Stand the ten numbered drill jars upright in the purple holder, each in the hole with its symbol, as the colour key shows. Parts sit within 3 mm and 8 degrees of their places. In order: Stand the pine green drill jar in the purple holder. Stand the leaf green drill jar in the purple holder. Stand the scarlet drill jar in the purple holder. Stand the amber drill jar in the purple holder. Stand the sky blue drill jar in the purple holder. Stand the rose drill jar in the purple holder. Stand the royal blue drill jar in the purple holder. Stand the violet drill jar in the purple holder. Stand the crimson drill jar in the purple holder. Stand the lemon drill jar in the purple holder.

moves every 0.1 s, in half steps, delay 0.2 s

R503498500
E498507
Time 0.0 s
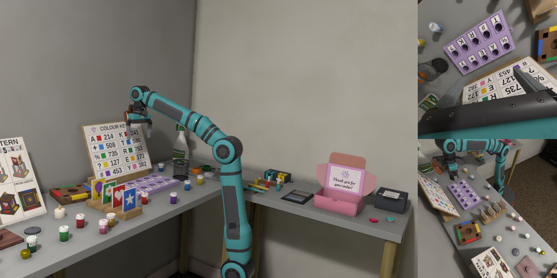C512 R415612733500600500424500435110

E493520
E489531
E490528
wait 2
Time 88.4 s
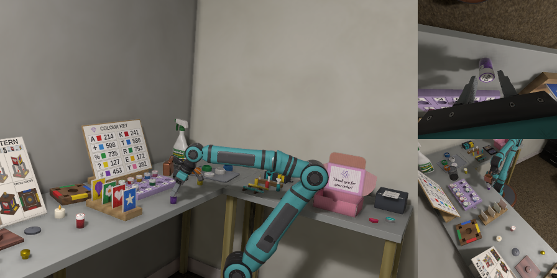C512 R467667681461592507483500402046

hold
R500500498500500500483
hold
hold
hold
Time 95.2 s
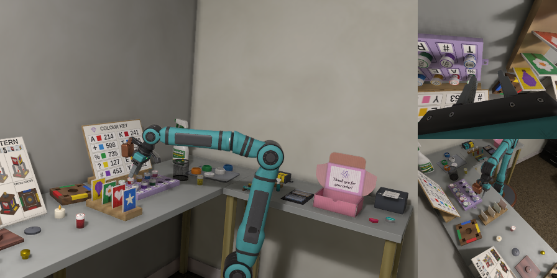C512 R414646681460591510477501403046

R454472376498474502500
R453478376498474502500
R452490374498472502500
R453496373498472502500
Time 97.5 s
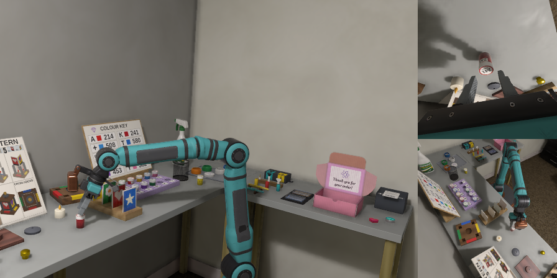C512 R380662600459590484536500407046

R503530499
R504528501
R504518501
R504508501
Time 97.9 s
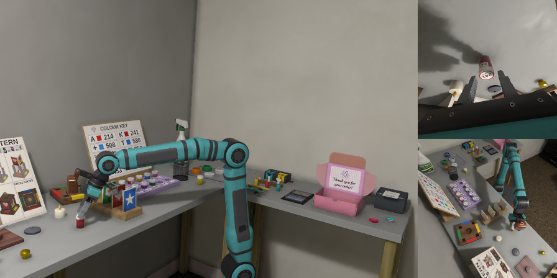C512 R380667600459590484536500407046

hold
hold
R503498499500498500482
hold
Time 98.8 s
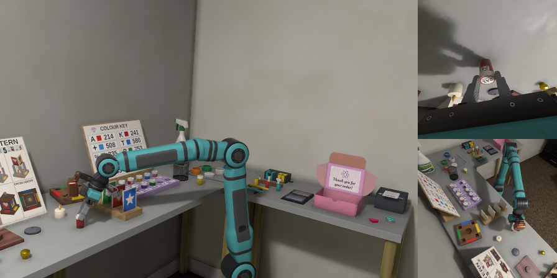C512 R380668600459590484536500407033

R508436518500504500500
R514412535499506502500
R521400559499512502500
R527402578499516502500
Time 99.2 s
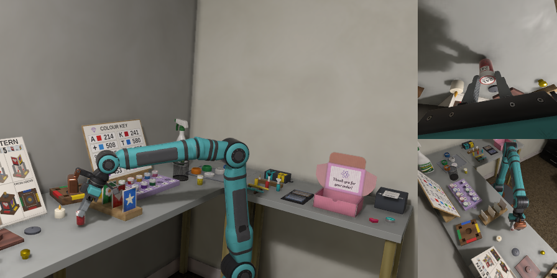C512 R381661602459590485535500406033

R534412594500520500500
R538420602500522500500
R541432607502524501500
R544440611502524500500
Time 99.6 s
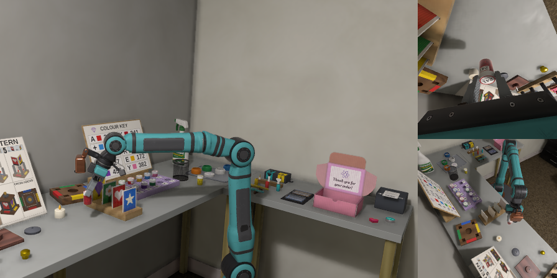C512 R386644617457590488525499403033

R549450614502524500500
R550458617502524500500
R554470619502524500500
R557482621502524500500
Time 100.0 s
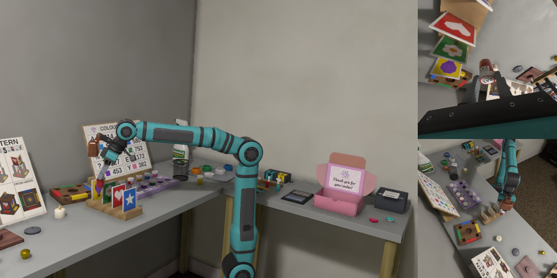C512 R393634638456589495510499400033

R559496623502526500500
R561502622502526500500
R562512620502524500500
R564516619502524500500
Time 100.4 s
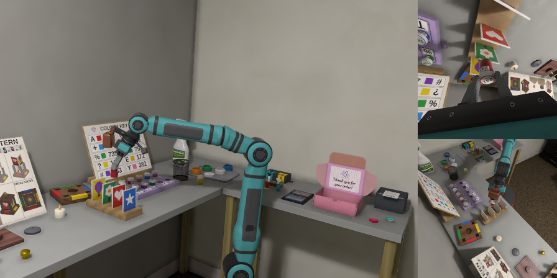C512 R403631660455589502494499400033

R564520617500524500500
R562522618500524500500
R563524618502522500500
R562526617502522500500
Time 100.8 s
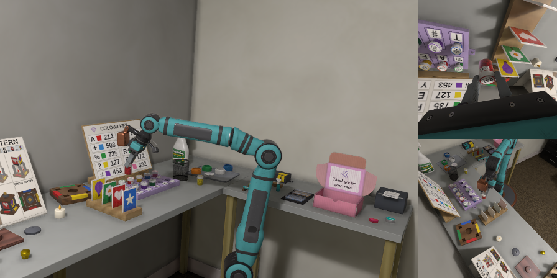C512 R415634682456589508479499402033

R562528616501524498500
R563530617501524498500
R561532616502524499500
R562536615502524499500
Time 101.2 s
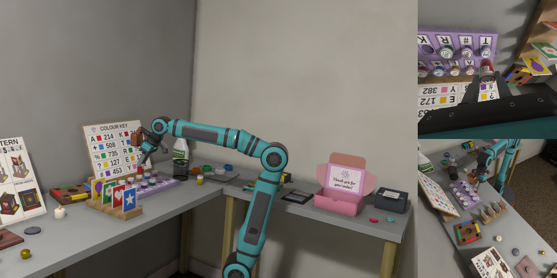C512 R426639703458590514466499406033

R560540614502522499500
R559548609502522499500
R554558598502520499500
R545566580502518499500
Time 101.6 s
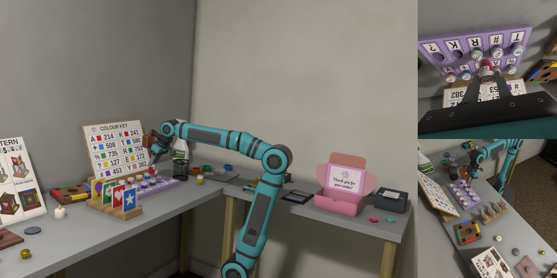C512 R437646725461590520453499412033

R528560551
R513548525
R504528507
hold
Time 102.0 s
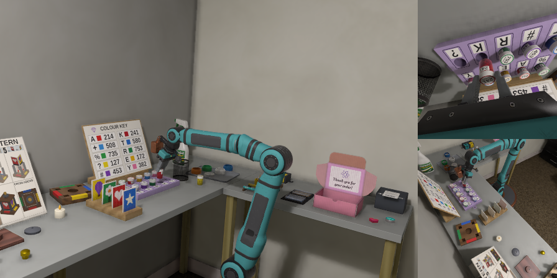C512 R444657738463590524444499417033

hold
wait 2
R502500499
R502502499
R502506499
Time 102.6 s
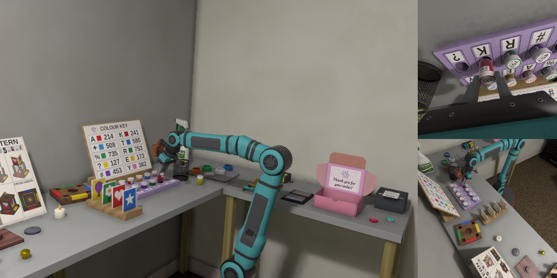C512 R444660738463590524444500417033

R502508499
R502510499
R502508499
R502508499
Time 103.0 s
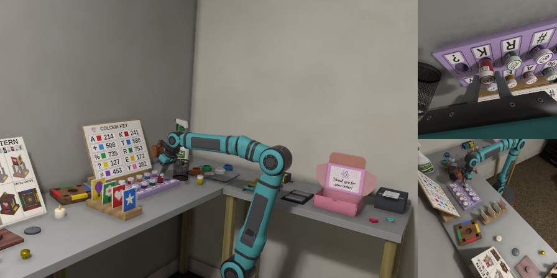C512 R444661739463590524444500417033

R502508499
R502510499
R502510499
R502510499
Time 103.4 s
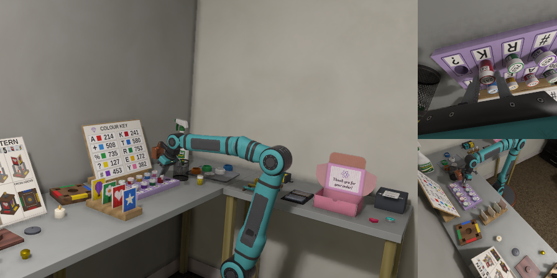C512 R444663739463590524444500417033

R502510499
R502510499
R502510499
hold
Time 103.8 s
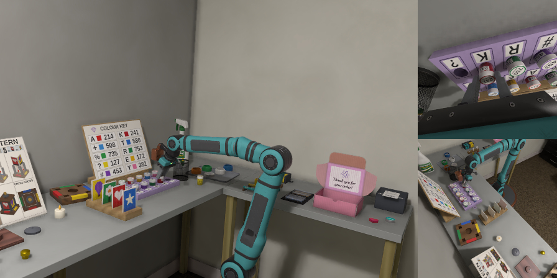C512 R444666739463590524444500417033

hold
hold
R502500499500502500510
R502500499500502500508
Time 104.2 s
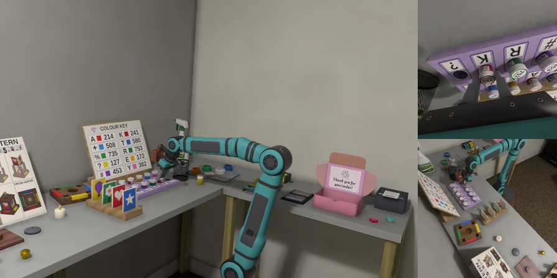C512 R444667739463590524444500417033

R502500499500500500500
hold
hold
hold
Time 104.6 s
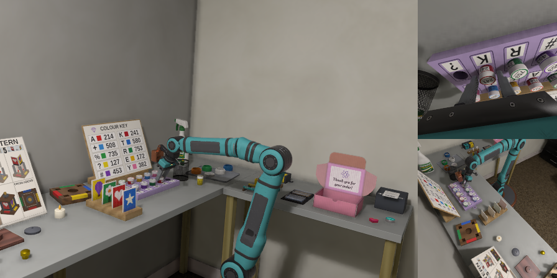C512 R444667739463590524444500417041

R501484497
R502468499
R508454502500502500500
R523450506500506500505
R552456516500512500500
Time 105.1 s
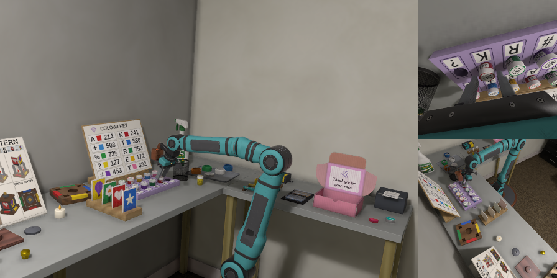C512 R444663739463590524444500417041

R583466528499518498500
R607480536499524498500
R617488541499528498500
R623494541500530497500
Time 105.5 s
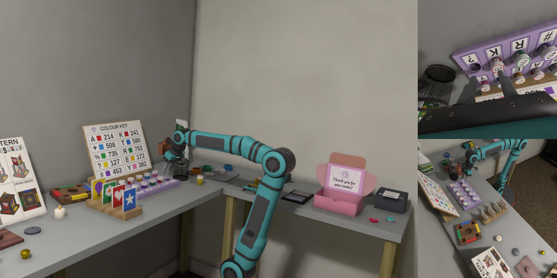C512 R457656743466590527436499423046

R624498543499530496500
R625502545499530496500
R623506543500530497500
R612510540500528497500
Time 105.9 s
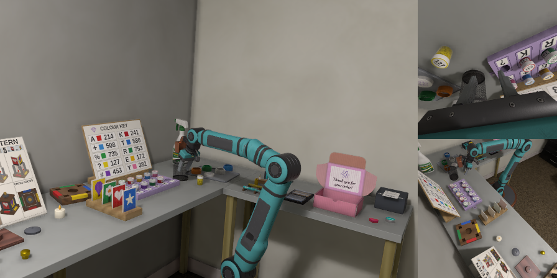C512 R479656751473591532423499437046

R594518538500524497500
R562524530499516497500
R532526520501510498500
R513518510
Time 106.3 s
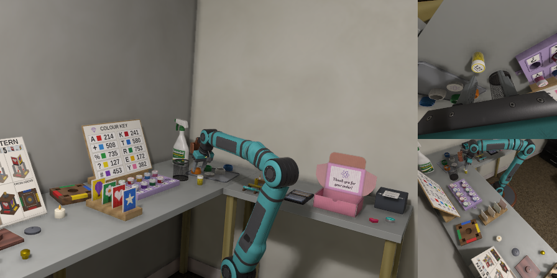C512 R497659758479591535414499449046

hold
hold
hold
R500512500
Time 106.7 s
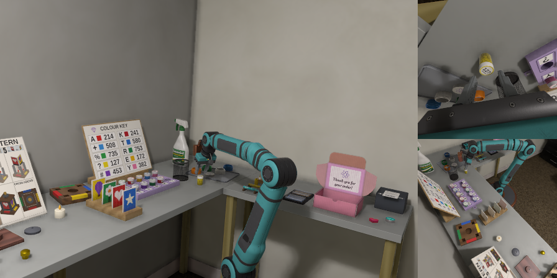C512 R498661760480591536413500451046

R500524500
R501532498
R501528498
R501520498
hold
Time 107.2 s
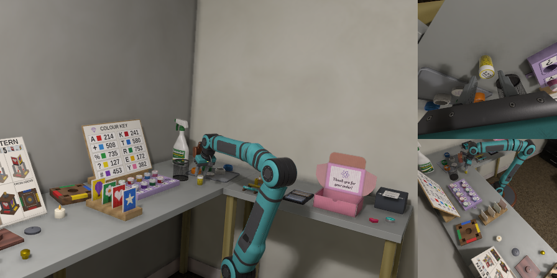C512 R498666760480591536413500451046

R501502498
hold
R501498498500500500482
hold
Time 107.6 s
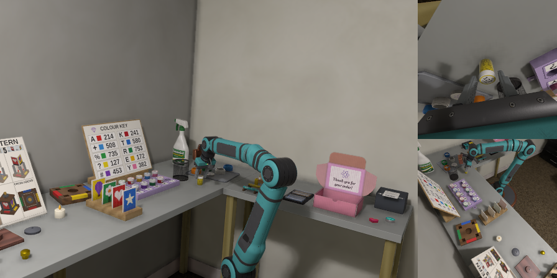C512 R498668760480591536413500451046

hold
hold
R501492498
R501482498500500500494
R497460498500498500500
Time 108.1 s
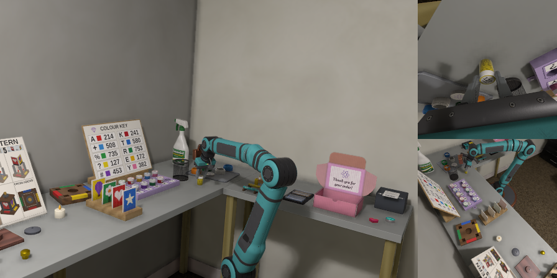C512 R498668760480591536413500451034

R489434496500496500500
R472416493500492500500
R450412490500488500500
R428426487500482500500
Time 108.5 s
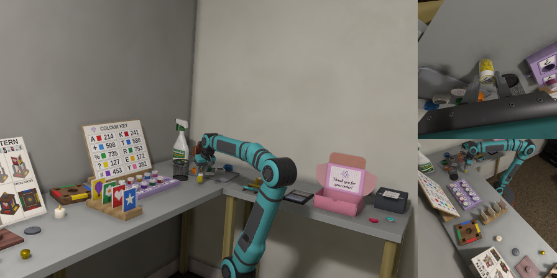C512 R497660759479591535414500449034

R409450483499478502500
R395474481499474502500
R386490477499472502500
R383504477499470502500
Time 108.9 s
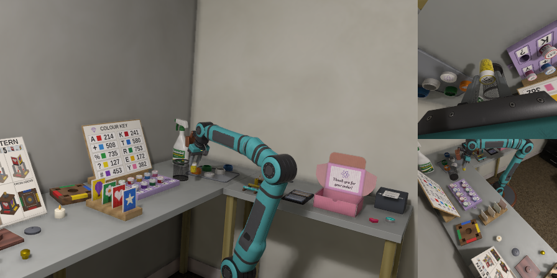C512 R483648757476591533420500440034

R385516477500470503500
R400534480500474503500
R423550483501480501500
R453556488500488500500
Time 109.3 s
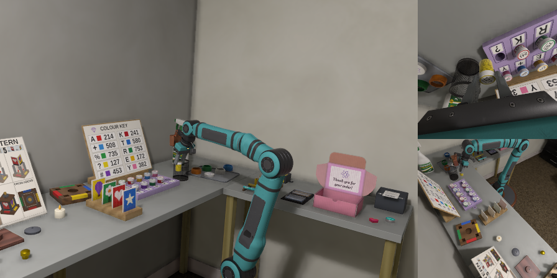C512 R461649753470591527433500426034

R476548494
R493530498498498501500
R502512499
hold
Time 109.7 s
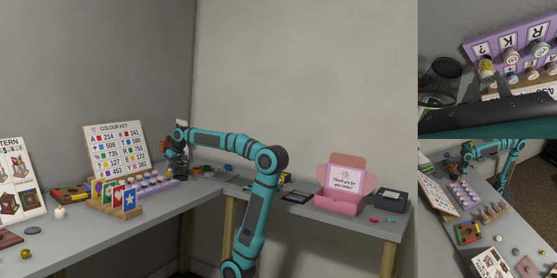C512 R453658752468591525438500421034

hold
R502498499
hold
R502500499
R502500499
R502504499
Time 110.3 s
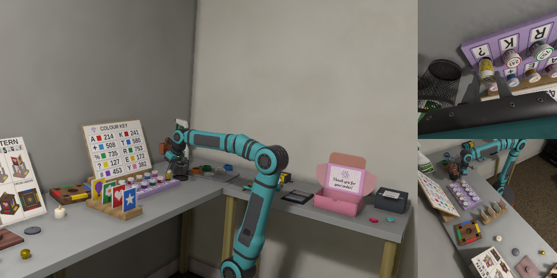C512 R453660752468591525438500421034

R502506499
R502508499
R502508499
R502510499
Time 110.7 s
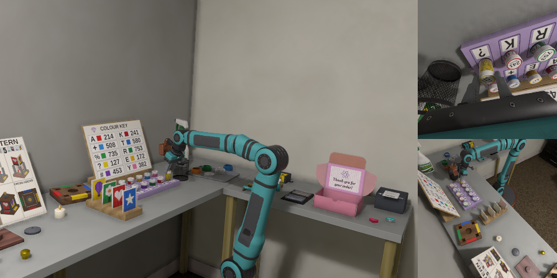C512 R453661752468591525438500421034

R502510499
R502510499
R502510499
R502510499
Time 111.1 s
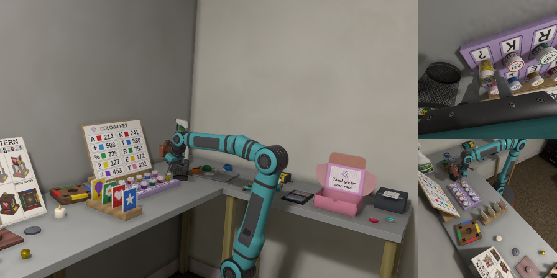C512 R453663752468591525438500421034

R502510499
R502508499
R502508499
R502506499
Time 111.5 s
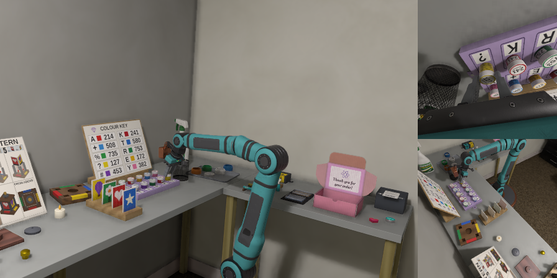C512 R453666752468591525438500421034

R502504499
hold
hold
R502500499500500500510
R502500499500500500508
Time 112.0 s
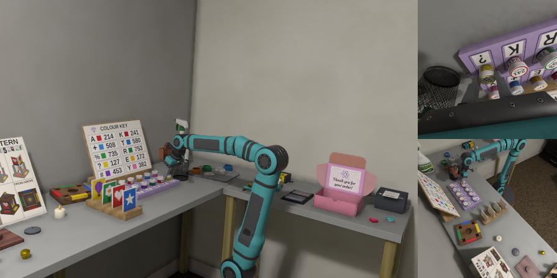C512 R453667752468591525438500421034

hold
hold
R500492497
R500480497
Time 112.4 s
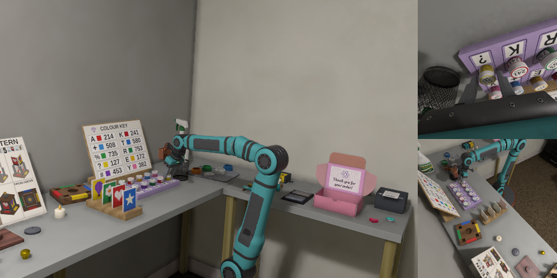C512 R453667752468591525438500421042

R503462498
R506444495
R516428488500500500514
R530418477
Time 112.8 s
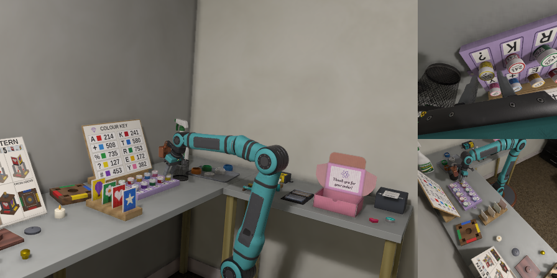C512 R453661751468591525438500421042

R542416467500500500522
R547420463
R542436467500500500514
R530454477
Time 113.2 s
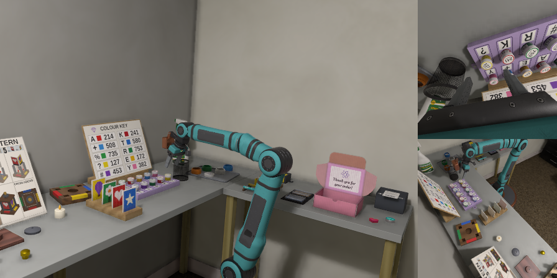C512 R460647746468591525438500421069

R519474485
R509488493
hold
hold
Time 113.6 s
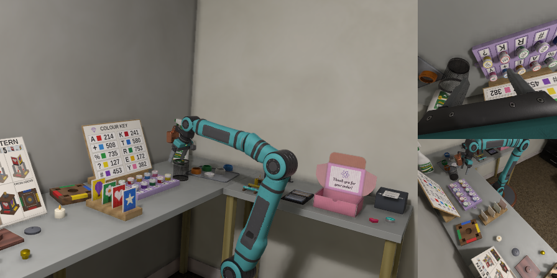C512 R464641743468591525438500421083

hold
hold
hold
hold
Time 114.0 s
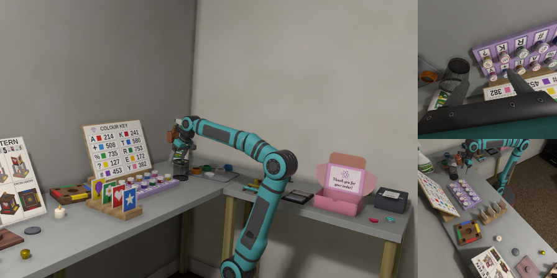C512 R464641743468591525438500421083

hold
hold
hold
hold
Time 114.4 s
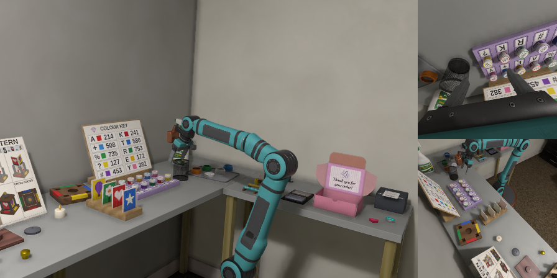C512 R464641743468591525438500421083

done
